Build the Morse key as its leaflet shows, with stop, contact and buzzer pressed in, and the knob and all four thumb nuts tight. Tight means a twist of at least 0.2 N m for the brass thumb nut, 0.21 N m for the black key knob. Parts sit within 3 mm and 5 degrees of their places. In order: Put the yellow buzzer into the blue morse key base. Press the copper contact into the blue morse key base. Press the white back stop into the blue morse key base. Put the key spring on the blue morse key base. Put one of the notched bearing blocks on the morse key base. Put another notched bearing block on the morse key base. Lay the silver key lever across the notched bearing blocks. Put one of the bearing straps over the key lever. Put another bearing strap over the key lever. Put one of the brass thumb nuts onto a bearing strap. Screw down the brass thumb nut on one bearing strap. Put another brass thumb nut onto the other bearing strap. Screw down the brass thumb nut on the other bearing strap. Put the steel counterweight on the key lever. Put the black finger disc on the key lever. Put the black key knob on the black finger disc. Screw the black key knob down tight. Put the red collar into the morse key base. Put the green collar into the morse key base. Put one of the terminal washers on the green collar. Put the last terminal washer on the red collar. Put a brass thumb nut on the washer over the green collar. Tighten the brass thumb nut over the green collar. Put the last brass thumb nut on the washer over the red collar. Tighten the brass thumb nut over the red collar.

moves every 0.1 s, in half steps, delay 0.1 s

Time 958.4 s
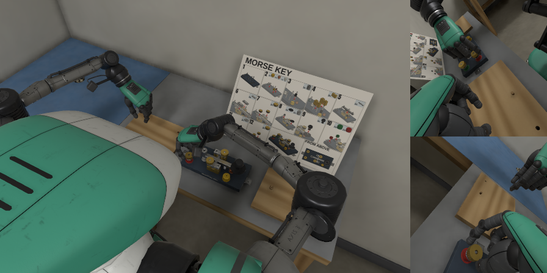C550 R488702397500600500414500551001t501535624i530558625m506545570r490541562l478541556e558638320 L444691430500600500414500550015t515475624i515432626m506457574r490460566l479461559e374635381

Rt509506499i495494498
hold
Rt510505499i495495497
Rt510506498i494495497
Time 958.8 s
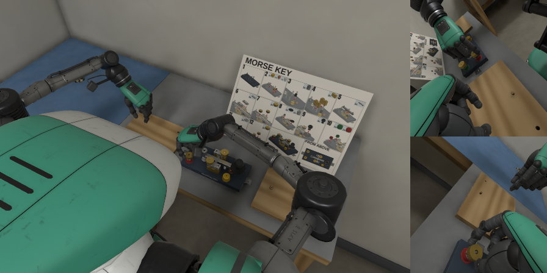C550 R488702397500600500414500551004t503533624i527559625m506545570r490541562l478541556e558638320 L444691430500600500414500550015t515475624i515432626m506457574r490460566l479461559e374635381

Rt511506498i493494497
Rt511507498i493494498
Rt511509498i494492498
Rt510510497
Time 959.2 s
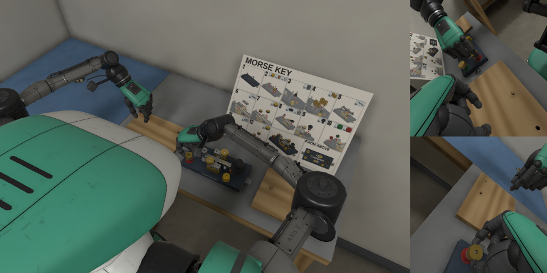C550 R488702397500600500414500551010t511529624i518563625m506545570r490541562l478541556e558638320 L444691430500600500414500550015t515475624i515432626m506457574r490460566l479461559e374635381

hold
Rt503499499i498502499
Rt502496500i499505500
Rt500496500
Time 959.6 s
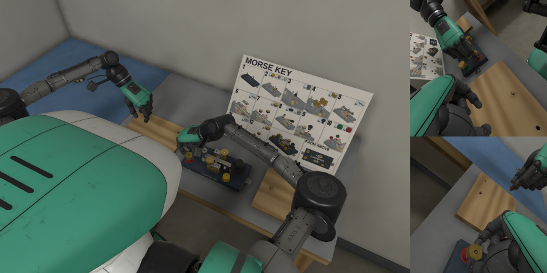C550 R488702397500600500414500551013t516527624i515566625m507545570r490541562l478541556e558638320 L444691430500600500414500550015t515475624i515432626m506457574r490460566l479461559e374635381

Rt495498500i505503500
Rt488502500i511498500
Rt484506500i514494500
Rt488508500i511492500
